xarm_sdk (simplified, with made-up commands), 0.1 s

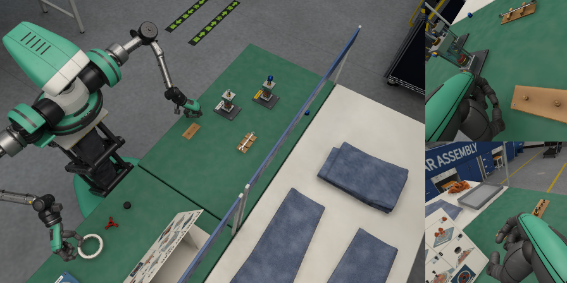R 532 -442 272, 69 27 -67, 35 -94 -1, 6, tips 17 32 106, 18 62 108, 7 43 74, -9 40 66, -22 39 59. L 389 438 33, 0 -1 -100, -75 -66 1, 0, tips 17 -35 106, 19 -56 109, 6 -44 68, -10 -41 60, -21 -40 55. Base. Camera 1123 -467 1574, -30 45 -84, 82 57 2
right.set_servo_cartesian([532.3, -441.9, 271.9, -178.9, -48.0, 19.6])
right.set_gripper_position(56)
right.move_thumb(16.8, 31.6, 105.9)
right.move_index(17.8, 62.4, 108.0)
right.move_middle(6.7, 43.4, 74.1)
right.move_ring(-9.5, 40.3, 65.6)
right.move_little(-21.6, 39.3, 59.1)
left.set_servo_cartesian([389.0, 438.1, 32.9, 179.4, -0.2, -48.5])
left.set_gripper_position(0)
left.move_thumb(17.4, -34.8, 105.8)
left.move_index(18.9, -55.9, 108.5)
left.move_middle(6.1, -43.6, 67.9)
left.move_ring(-9.6, -41.3, 60.2)
left.move_little(-21.2, -40.1, 54.5)
base.move(0.0, 0.0, 0.0)

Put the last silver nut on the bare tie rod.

right.set_servo_cartesian([532.4, -441.9, 271.7, -178.8, -48.0, 19.6])
right.move_thumb(16.9, 31.5, 105.9)
right.move_index(17.6, 62.6, 108.3)
right.move_middle(6.7, 43.5, 74.3)
right.move_ring(-9.5, 40.4, 65.2)
right.move_little(-21.4, 39.3, 58.4)
left.set_servo_cartesian([370.0, 467.8, 54.8, 179.6, -0.1, -39.2])
left.move_thumb(17.6, -37.4, 104.8)
left.move_index(19.6, -53.7, 107.2)
left.move_middle(6.1, -43.6, 68.1)
left.move_ring(-9.7, -41.0, 60.3)
left.move_little(-20.9, -40.1, 54.5)
base.move(0.0, -0.1, 0.0)
